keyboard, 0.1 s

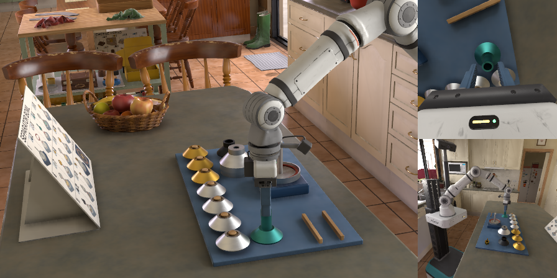R 92 654 1202, 0 100 0, -6 0 -100, 42. Base. Camera 1646, -2 38 93, 100 5 0

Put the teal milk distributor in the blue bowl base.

> f7
